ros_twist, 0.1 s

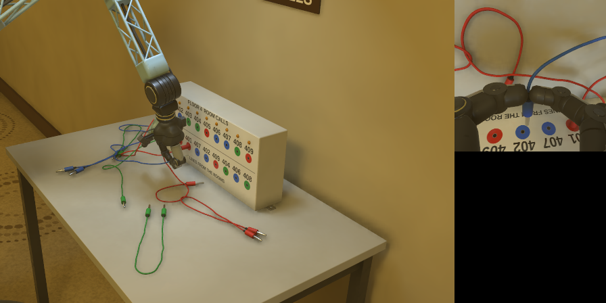R 679 -100 93, 15 20 -97, -18 97 18, 1, tips 0 -15 157, 30 121 160, 0 9 160, -30 104 173. Base. Camera 136 -1589 888, 40 81 -43, 90 -43 3

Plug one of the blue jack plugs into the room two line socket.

twist: {linear: {x: 0.018, y: -0.008, z: -0.060}, angular: {x: 0.00, y: 0.00, z: 0.00}}
gripper: {position: 0.000}
thumb: {thumb_x: 0.000, thumb_y: 0.000, thumb_z: 0.000}
index: {index_x: 0.000, index_y: 0.000, index_z: 0.000}
middle: {middle_x: 0.000, middle_y: 0.000, middle_z: 0.000}
ring: {ring_x: 0.000, ring_y: 0.000, ring_z: 0.000}
cmd_vel: {linear: {x: 0.000, y: 0.000}, angular: {z: 0.00}}
